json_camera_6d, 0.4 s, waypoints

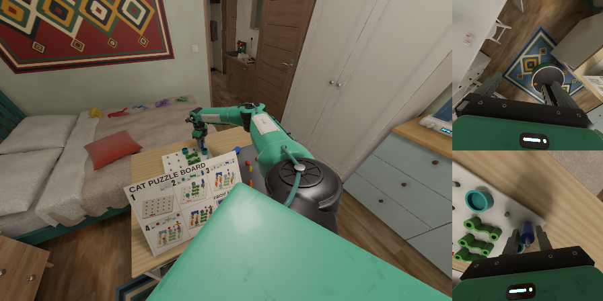R -161 -47 985, -1 73 69, 38 -63 68, 37. L -644 314 27, 0 73 68, 57 -56 60, 110. Base. Head -55 43. Camera 697, 0 -73 -68
{"right": {"position": [-0.161, -0.047, 0.985], "rotation": [-0.926, -0.267, 0.266, 0.377, -0.633, 0.677], "gripper": 0.037}, "left": {"position": [-0.644, 0.314, 0.027], "rotation": [-0.820, -0.392, 0.418, 0.572, -0.560, 0.599], "gripper": 0.110}, "base": [0.000, 0.000, 0.000], "head": [-0.961, 0.751]}

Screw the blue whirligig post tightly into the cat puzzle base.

{"right": {"position": [-0.161, -0.047, 0.986], "rotation": [-0.991, -0.102, 0.091, 0.136, -0.676, 0.724], "gripper": 0.037}, "left": {"position": [-0.644, 0.314, 0.027], "rotation": [-0.820, -0.392, 0.417, 0.572, -0.560, 0.599], "gripper": 0.110}, "base": [0.000, 0.000, 0.000], "head": [-0.961, 0.751]}
